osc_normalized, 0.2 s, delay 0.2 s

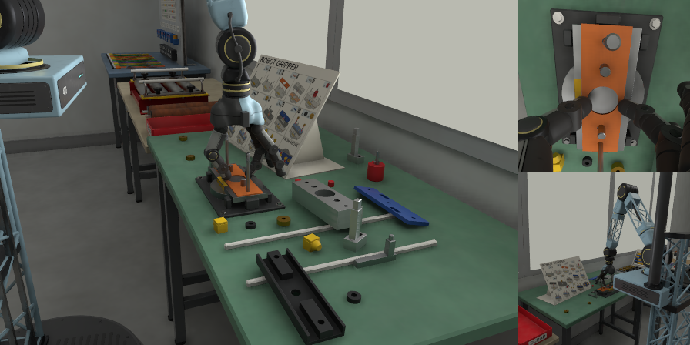R 528 -79 60, 1 1 -100, 99 15 1, 33, tips 0 -27 176, 30 99 175, 0 29 178, -30 97 175. Base. Camera 371 -1009 423, 20 91 -36, 98 -21 1

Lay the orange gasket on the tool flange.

[0.000, 0.001, 0.022, 0.000, 0.000, 0.000, 0.44, 0.000, -0.018, -0.002, 0.000, 0.024, -0.020, 0.000, 0.012, 0.002, 0.000, 0.051, -0.037, 0.000, 0.000, 0.000]
